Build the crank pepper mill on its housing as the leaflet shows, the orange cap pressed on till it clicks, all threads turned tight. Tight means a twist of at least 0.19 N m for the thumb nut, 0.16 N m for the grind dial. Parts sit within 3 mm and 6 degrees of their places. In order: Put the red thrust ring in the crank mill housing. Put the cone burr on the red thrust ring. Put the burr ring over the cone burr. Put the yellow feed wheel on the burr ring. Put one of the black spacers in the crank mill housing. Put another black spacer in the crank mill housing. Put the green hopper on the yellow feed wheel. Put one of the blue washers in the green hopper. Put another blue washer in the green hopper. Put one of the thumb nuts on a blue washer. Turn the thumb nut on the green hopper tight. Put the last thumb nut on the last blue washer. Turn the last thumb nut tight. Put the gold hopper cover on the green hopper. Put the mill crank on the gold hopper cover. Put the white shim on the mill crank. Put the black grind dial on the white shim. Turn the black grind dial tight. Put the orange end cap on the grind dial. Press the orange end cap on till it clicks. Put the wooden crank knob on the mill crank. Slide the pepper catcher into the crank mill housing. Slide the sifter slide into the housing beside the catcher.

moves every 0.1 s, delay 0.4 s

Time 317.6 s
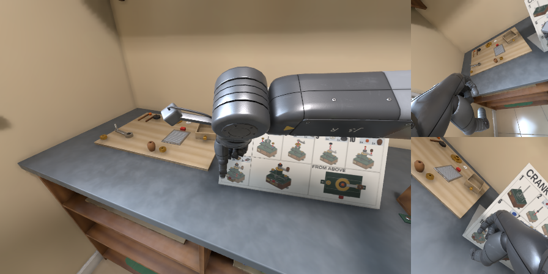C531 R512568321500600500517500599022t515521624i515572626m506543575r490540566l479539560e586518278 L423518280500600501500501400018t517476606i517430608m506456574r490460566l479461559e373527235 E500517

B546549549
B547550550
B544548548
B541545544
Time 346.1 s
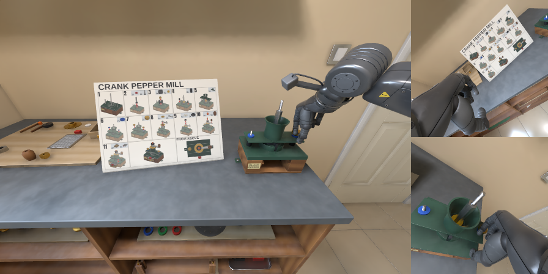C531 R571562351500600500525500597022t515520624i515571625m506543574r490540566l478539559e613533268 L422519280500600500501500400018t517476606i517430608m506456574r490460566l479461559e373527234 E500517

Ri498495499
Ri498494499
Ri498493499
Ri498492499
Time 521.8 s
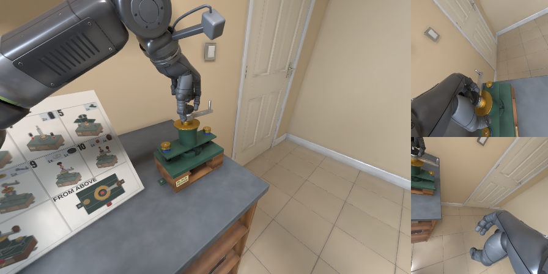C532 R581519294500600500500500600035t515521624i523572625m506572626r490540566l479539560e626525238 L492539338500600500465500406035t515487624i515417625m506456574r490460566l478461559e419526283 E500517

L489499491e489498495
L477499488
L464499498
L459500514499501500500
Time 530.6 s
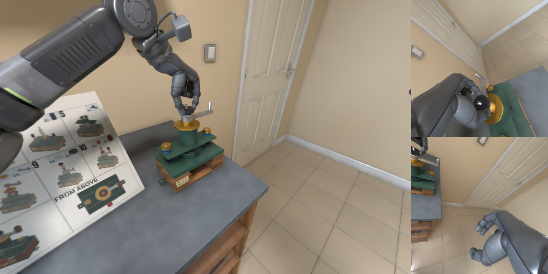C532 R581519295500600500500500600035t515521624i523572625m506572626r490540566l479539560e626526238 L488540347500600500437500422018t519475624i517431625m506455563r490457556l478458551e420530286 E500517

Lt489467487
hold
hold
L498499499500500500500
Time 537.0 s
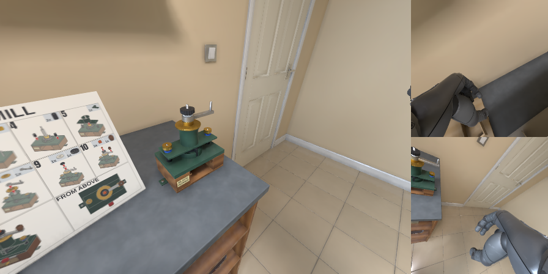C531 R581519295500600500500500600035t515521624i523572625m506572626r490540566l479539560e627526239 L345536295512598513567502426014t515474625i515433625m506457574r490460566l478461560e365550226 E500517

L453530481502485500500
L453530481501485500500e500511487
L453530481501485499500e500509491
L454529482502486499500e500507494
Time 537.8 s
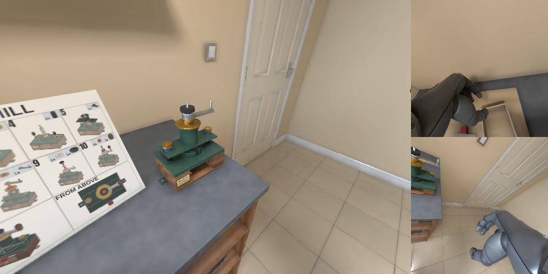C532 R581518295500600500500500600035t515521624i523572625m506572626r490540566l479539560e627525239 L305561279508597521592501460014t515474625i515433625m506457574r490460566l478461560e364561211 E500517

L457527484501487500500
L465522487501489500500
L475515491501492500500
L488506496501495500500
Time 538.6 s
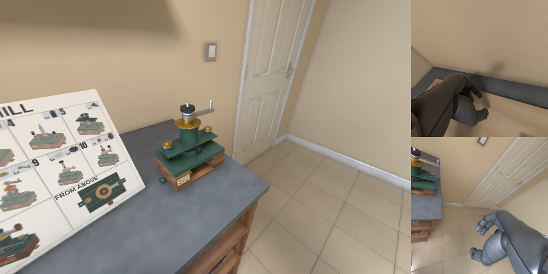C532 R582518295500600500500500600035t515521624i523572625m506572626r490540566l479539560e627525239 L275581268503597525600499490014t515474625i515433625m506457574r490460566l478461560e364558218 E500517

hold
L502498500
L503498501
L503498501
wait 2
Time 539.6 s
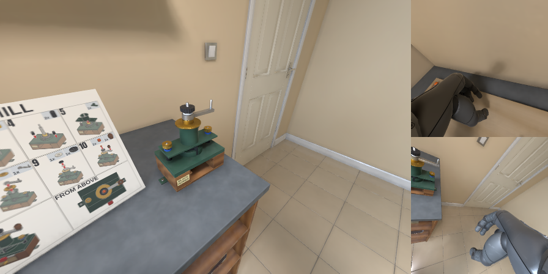C532 R581518295500600500500500600035t515521624i523572625m506572626r490540566l479539560e627525239 L275581268503597526600499491014t515474625i515433625m506457574r490460566l478461560e364558217 E500517

B484518499
B474529499
B466538498
B460544499
B457548498
B456550498
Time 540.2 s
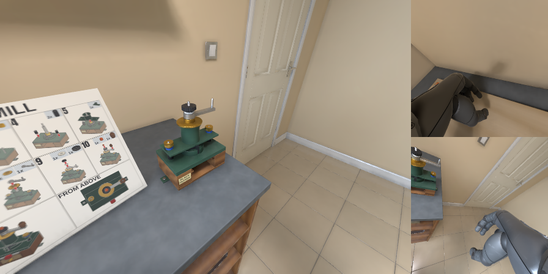C532 R581519295500600499500501600035t515521624i523572625m506572626r490540566l479539560e626525238 L275580268502597525600500491014t515474625i515433625m506457574r490460566l478461560e362558216 E500517

B457548498
B460545499
B465539499
B472532499
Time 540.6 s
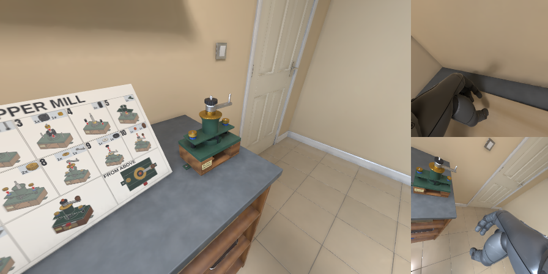C532 R581518294500600500500500600035t515521624i523572625m506572626r490540566l479539560e627525239 L275581268503597526600499491014t515474625i515433625m506457574r490460566l478461560e364558217 E500517

B480522499
B490511500
hold
hold
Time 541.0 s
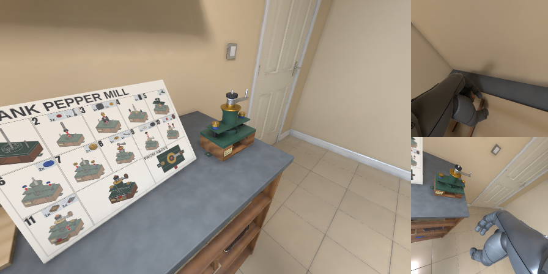C532 R582518295500600500500500600035t515521624i523572625m506572626r490540566l479539560e626526238 L275581269503597526600499491014t515474625i515433625m506457574r490460566l478461560e363559216 E500517

hold
hold
L499501498500500500500
hold
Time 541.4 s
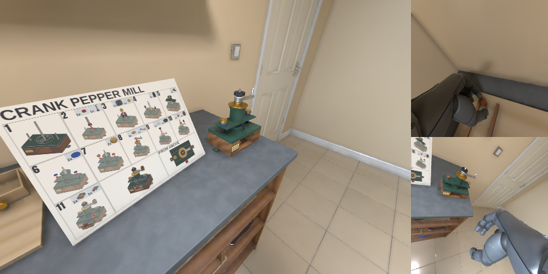C532 R582518295500600500500500600035t515521624i523572625m506572626r490540566l479539560e628526239 L276581269503597526600499491014t515474625i515433625m506457574r490460566l478461560e365559218 E500517

hold
hold
hold
hold
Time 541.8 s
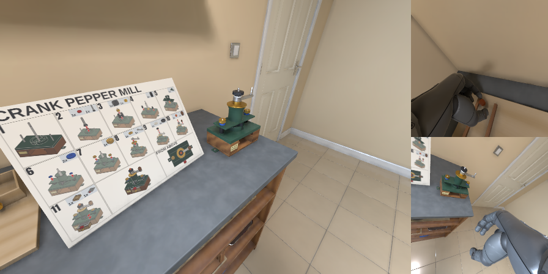C532 R581518295500600500500500600035t515521624i523572625m506572626r490540566l479539560e627525239 L275581268503597525600500491014t515474625i515433625m506457574r490460566l478461560e364558217 E500517

L500500499
L495505498
L490511497
L491514498
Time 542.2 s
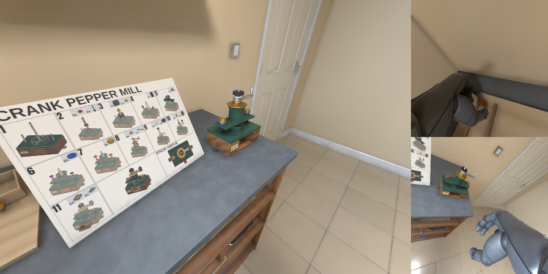C532 R582518295500600500500500600035t515521624i523572625m506572626r490540566l479539560e627525239 L275581268503597525600500491014t515474625i515433625m506457574r490460566l478461560e364558217 E500517

L496512499
L500506499
hold
hold
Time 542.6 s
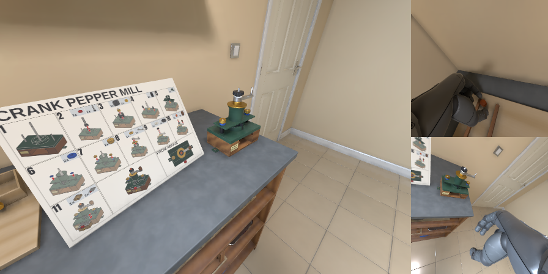C532 R581518295500600500500500600035t515521624i523572625m506572626r490540566l479539560e627525239 L273583268503597525600500491014t515474625i515433625m506457574r490460566l478461560e364558219 E500517

hold
L501499499t500496500i500499500
Lt500493500
hold
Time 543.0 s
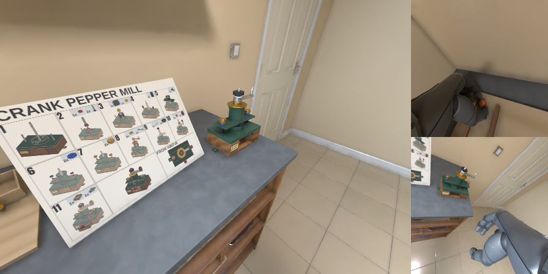C532 R582518295500600500500500600035t515521624i523572625m506572626r490540566l479539560e627525239 L272587268503597525600500491014t515474625i515433625m506457574r490460566l478461560e364558219 E500517

Lt500494500
Lt500495500
Lt500495500
Lt500495500
Lt500495499
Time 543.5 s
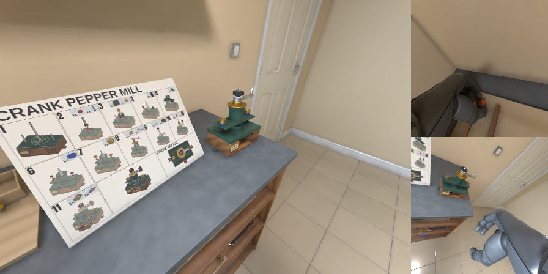C532 R582518295500600500500500600035t515521624i523572625m506572626r490540566l479539560e627525239 L272587268503597525600500491009t515468625i515432625m506457574r490460566l478461560e364558219 E500517

Lt500497498i500503499l501500499
Lt501493497i501508498m500500498r500500498l501500498
Lt501489496i501512497m500500497r500500497l501500497
Lt501488496i502513497m500500497
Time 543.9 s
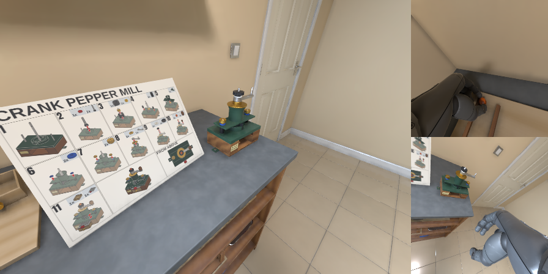C532 R581518295500600500500500600035t515521624i523572625m506572626r490540566l479539560e627525239 L272587268503597525600500491004t515463625i515432625m506457574r490460566l478461560e364558219 E500517

L501497499t500491497i501510498m500500497r500500497l500500497
L502491500t500497499i501505499m500500497r500500497
L503484501t500498499i500504499m500500497l500500498
L510474503501502500500m500500497r500500497l500499498
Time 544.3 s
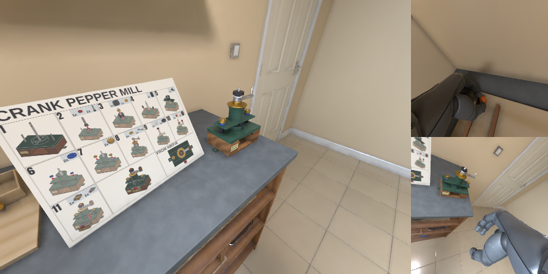C532 R581518295500600500500500600035t515521624i523572625m506572626r490540566l479539560e627525239 L272587268503597525600500491000t516460623i516434625m506456573r490460565l479461558e364558219 E500517

L520466504500503500500t501496499m500500497l500499498
L534464507500505500500m500500497r500499498
L545468508500507500500t500494498m500499498l500499499
L553476508500508500500t501493498i501506499m500499498r499499499l500499499
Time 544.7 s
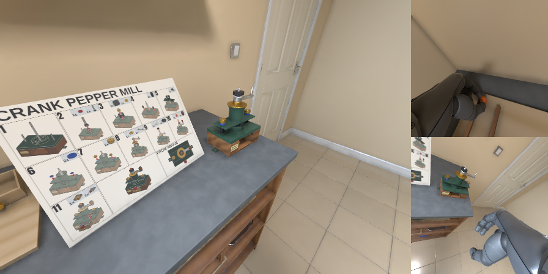C532 R582518295500600500500500600035t515521624i523572625m506572626r490540566l479539560e627525239 L272584268503597525600500491000t515460624i516434625m506456569r490460561l479460555e364557220 E500517

L557483508500508500500t501492497i501507498m500499498r499499498l500499498
L560488509500508499500t501491497i501509498e502514474
L560491509500508499500t501490496i501511497r500499498e502513480
L560491509500509499500t501489496i501512497m500500499r500499499e503511485
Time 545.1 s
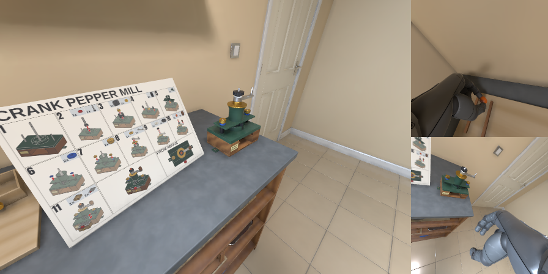C532 R582518295500600500500500600035t515521624i523572625m506572626r490540566l479539560e627525239 L283572270504597525599500485000t516460624i515434625m507456565r490459559l479459553e364560213 E500517

L561491508500509499500
L560491508500508498500r500499499
L560492509500508498500t501489496
L560492509500508499500
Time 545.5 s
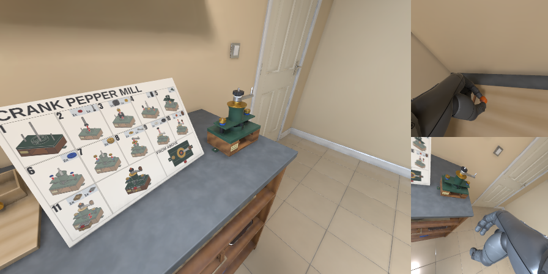C532 R581518295500600500500500600035t515521624i523572625m506572626r490540566l479539560e627525239 L309566274506597525596501473000t516459623i515435625m507455563r490458557l478458551e365566201 E500517

L560492509500509499500e499502502
L561491509500509499500e498499507
L561491510500509499500e498497510
L561491509500508499500e497494513
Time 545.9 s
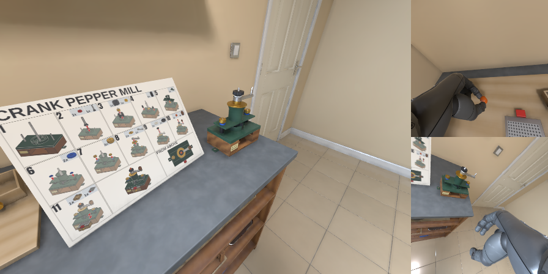C532 R581518295500600500500500600035t515521624i523572625m506572626r490540566l479539560e627525239 L329563277509597524594500465000t516459623i515435625m507455563r490457556l478458551e365567198 E500517

L560492509499508499500
L560492509499508499500i502512496
L560491509500509499500
L559491509500508499500
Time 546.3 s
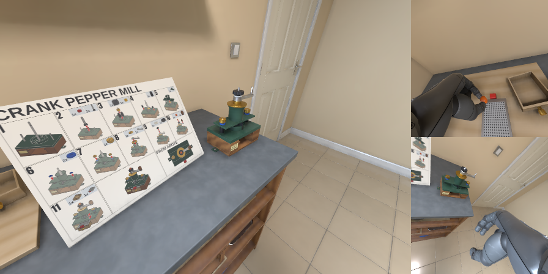C532 R581518295500600500500500600035t515521624i523572625m506572626r490540566l479539560e627525239 L355560281511597523588501453000t516459623i515435625m507455563r490457556l478458551e365566201 E500517

L559490509500508499500
L559489510499508499500
L558488511499508499500e504476539
L558487512500508500500e507469538
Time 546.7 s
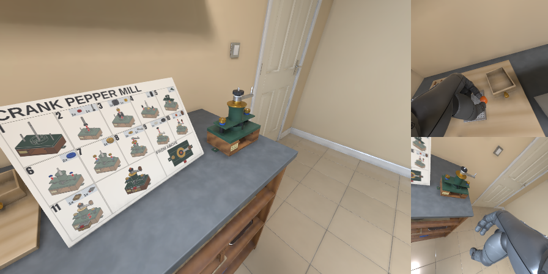C532 R581518295500600500500500600035t515521624i523572625m506572626r490540566l479539560e627525239 L376557283514597522584501445000t516459623i515436625m507455563r490457556l478458551e364563206 E500517

L558485512500508500500
L556484513500508500500
L556483515500508499500
L556483515500508499500e522463538
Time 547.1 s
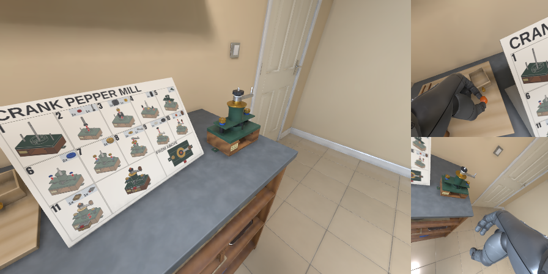C532 R581518295500600500500500600035t515521624i523572625m506572626r490540566l479539560e627525239 L398554287516597520578500437000t516459623i515436625m507455563r490457556l478458551e364555221 E500517

L556482514500508499500e525460532
L555481514500508500500e529461531
L554482514500508500500e532466531
L554483514500508499500e534465525
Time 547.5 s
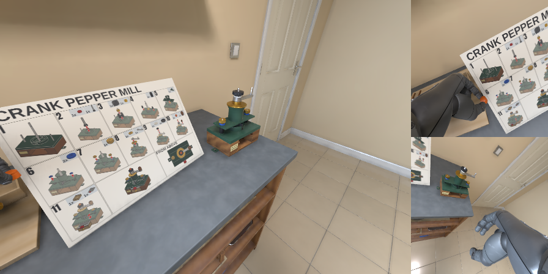C532 R581518295500600500500500600035t515521624i523572625m506572626r490540566l479539560e626525239 L421548293518597518571500429000t516459623i515436625m507455563r490457556l478458551e369541237 E500517

L554482514501508499500e537466522
L554481513501508499500e538470522
L555483514501508500500t500491497i502510498e541476525
L554483515500507500500t499493498i501508498e543479523
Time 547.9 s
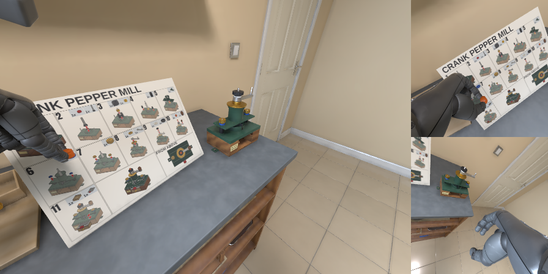C532 R581518295500600500500500600035t515521624i523572625m506572626r490540566l479539560e626525239 L443541299519597515562500422000t516459623i515436625m507455563r490457556l478458551e380526250 E500517

L554483515500507499500t500491497i502510497e544482521
L554482514500507499500t501489496i502511496e545484519
L554482513501508499500t501488496i502512497e546486517
L555482513501508500500e548487515
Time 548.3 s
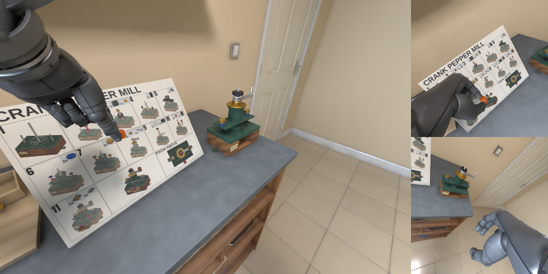C532 R581518295500600500500500600035t515521624i523572625m506572626r490540566l479539560e626525239 L467534306521597513553500415000t515459623i515436625m507455563r490457556l478458551e400512262 E500517

L553483514501508500500i501511497e548490512
L554482515501508499500i501512496e550491509
L549484514501507499500
L532489508
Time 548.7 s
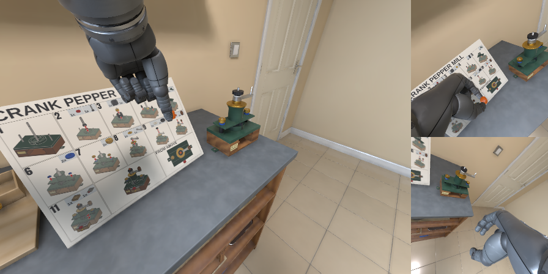C532 R581518294500600500500500600035t515521624i523572625m506572626r490540566l479539560e626525238 L487527310523597511545499411000t515459624i516436624m507455563r490457556l478458551e414506267 E500517

Lt502487495
hold
Lt501492497i501508498
Lt501496499i501504499
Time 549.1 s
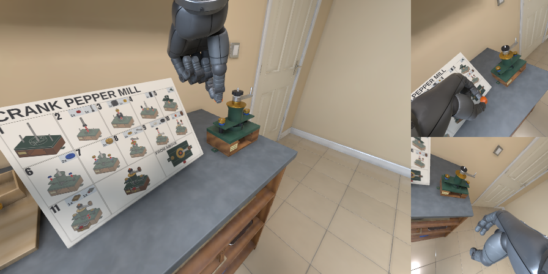C532 R581518295500600500500500600035t515521624i523572625m506572626r490540566l479539560e626525238 L510521317524597508534500406000t515459624i515436625m507455563r490457556l478458551e436503271 E500517

L500499499t500496499m500500501r500500501
L503498500500501500500m500500502l501500501
L519492504500503500500r500500502
L535487509500505500500
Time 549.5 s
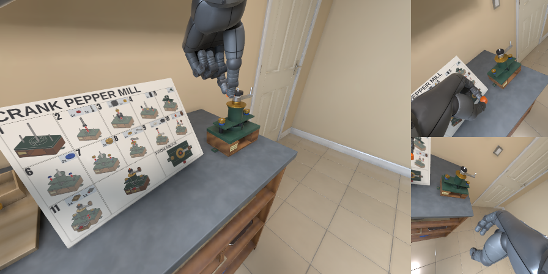C532 R581518295500600500500500600035t515521624i523572625m506572626r490540566l479539560e626525239 L511520317524597509534500406000t515459624i515436625m507455563r490457556l478458551e437503271 E500517

L540488509500506500500
L531491507t501493498i501507499e533497494
L515494503501502499500t501492497i501508498m500500499r500500499e518496494
L503496501501501499500t501495498i500505499e506497496
